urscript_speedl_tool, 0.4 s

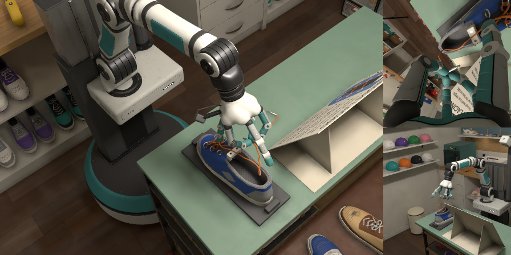R 79 890 577, 29 90 -33, 75 0 66, 3, tips 0 -9 133, 96 -31 142, 7 9 133, -6 6 133, -93 -31 143. Base. Camera 1114, -7 81 58, 100 8 0

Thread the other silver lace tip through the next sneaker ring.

speedl(in_tool([0.052, -0.011, 0.072, 0.01, 0.19, 0.00]), a=5)
rq_move(254)
set_thumb([0.000, 0.000, 0.000])
set_index([0.000, 0.000, 0.000])
set_middle([0.000, 0.000, 0.000])
set_ring([0.000, 0.000, 0.000])
set_little([0.000, 0.000, 0.000])
set_base([0.000, 0.000, 0.000])
